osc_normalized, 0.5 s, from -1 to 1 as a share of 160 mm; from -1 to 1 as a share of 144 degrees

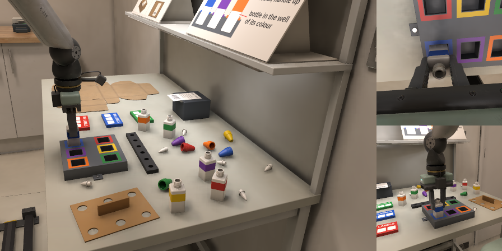R 335 215 73, 0 0 -100, 0 -100 0, 31. Base. Camera 292 -695 465, 37 84 -39, 92 -38 5

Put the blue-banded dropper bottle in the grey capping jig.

[0.001, 0.000, -0.076, 0.000, 0.000, 0.000, 0.62, 0.000, 0.000, 0.000]
